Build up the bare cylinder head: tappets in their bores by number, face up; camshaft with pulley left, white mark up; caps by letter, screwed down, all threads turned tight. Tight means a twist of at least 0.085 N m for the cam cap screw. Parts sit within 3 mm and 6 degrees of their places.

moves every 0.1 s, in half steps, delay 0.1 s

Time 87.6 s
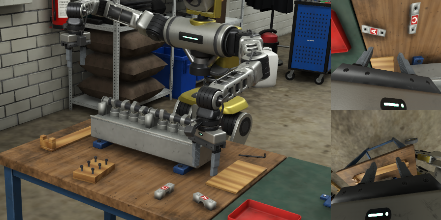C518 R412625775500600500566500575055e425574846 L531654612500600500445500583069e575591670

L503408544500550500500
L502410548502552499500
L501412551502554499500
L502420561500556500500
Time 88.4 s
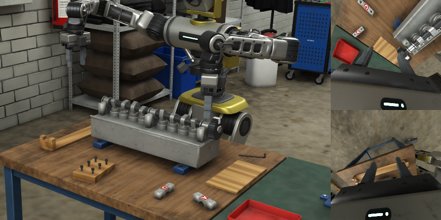C518 R412625775500600500566500575055e425574846 L533624641500600499524501597069e596580674

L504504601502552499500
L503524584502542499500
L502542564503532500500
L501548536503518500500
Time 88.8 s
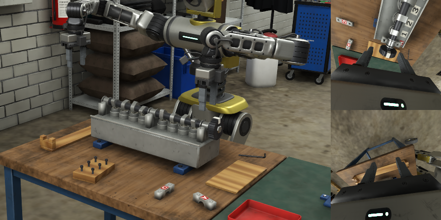C518 R412625775500600500566500575055e425574846 L534626657500600499551501586069e602582676

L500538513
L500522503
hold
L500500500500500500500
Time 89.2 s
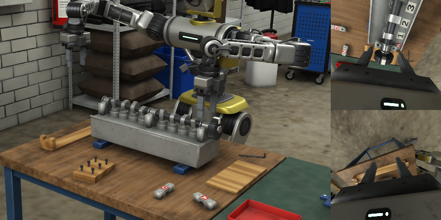C518 R412625775500600500566500575055e425574846 L534633661500600500555500583069e604585676

hold
L499498498
L499486496500498500500
L500472484498494501519
L497476450495480507500
L496486414493464511500e493492498
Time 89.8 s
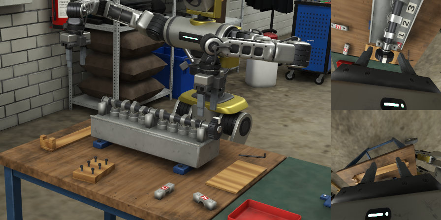C518 R412625775500600500566500575055e425574846 L534630659500600499554501584086e604584676

L496498393495456512500e486490496
L497502388493454514500e481500493
L497508388493452516500e475506489
L495516389494452518500e468504487
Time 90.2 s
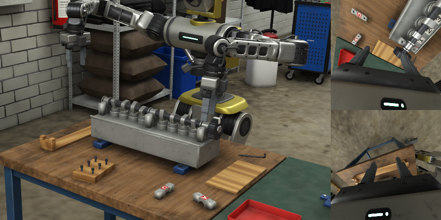C518 R412625775500600500566500575055e425574846 L533629635491599493522509597088e599583674

L495526389496454517500
L495534392496454517500
L496548399495452519500
L496562409498450523500
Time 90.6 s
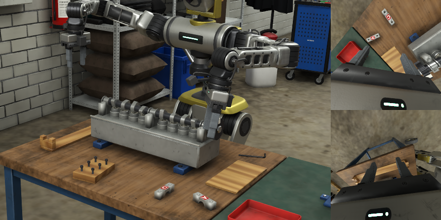C518 R412625775500600500566500575055e425574846 L532635612482597486485511598088e590586672

L495580429499450524500
L495594447501452523500
L496600464501456523500
L496594477501462520500
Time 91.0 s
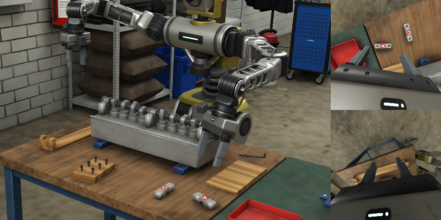C518 R412625775500600500566500575055e425574846 L531650599473594479454506589088e585593670

L497572487500476513500
L498548494501488507500e490516501
L499522498e494504500
L500506500
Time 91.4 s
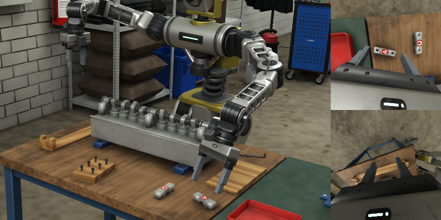C518 R412625775500600500566500575055e425574846 L531666595468591475437500578088e583601671

hold
hold
L501514502
L501526502
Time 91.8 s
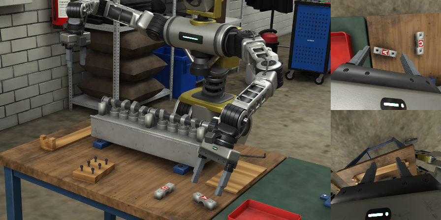C518 R412625775500600500566500575055e425574846 L531666595468591474437500578088e583601671

L500534500
L500536500
L501534502
L500524500500502500481
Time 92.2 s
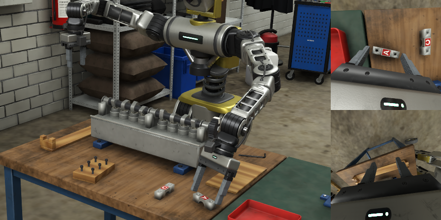C518 R412625775500600500566500575055e425574846 L531674596468591475437500578088e581604671

L500514500
hold
hold
L500502500
R500500500 L500488500499500498504
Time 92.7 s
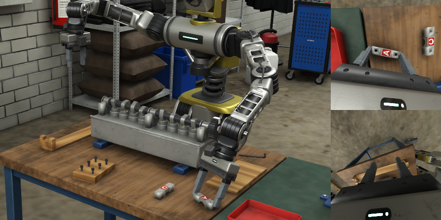C518 R412625775500600500566500575055e425574846 L531676595468591475438500578076e580606671

L500470500
L500436500500500500500
L500410503
L501396502502504499500
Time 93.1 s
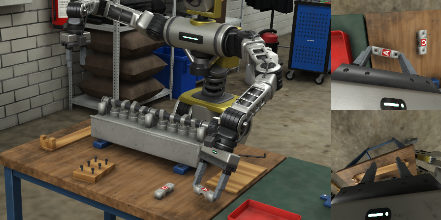C518 R412625775500600500566500575055e425574846 L531667596468591474438500578076e583603671

L501396504502512499500e510450497
L499396514502526496500
L501398526502540493500
L502412548504548492500
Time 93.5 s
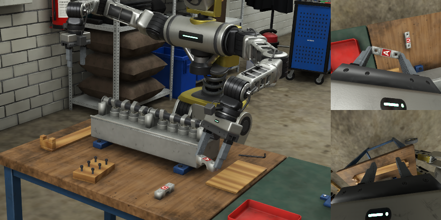C518 R412625775500600500566500575055e425574846 L531641599467593481453501588076e586590671

L502426571503552495500
L504442588502552496500
L504452598503550497500
L504464604504550499500
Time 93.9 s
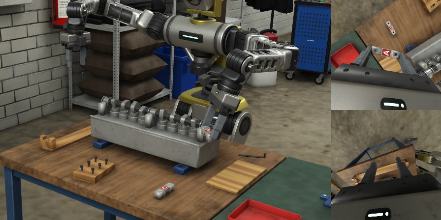C518 R412625775500600500566500575055e425574846 L532629613466594494485501599076e594587672

L504472607504550502500e550492518
L503482610503550503500
L504490614504550505500
L504496614504550505500
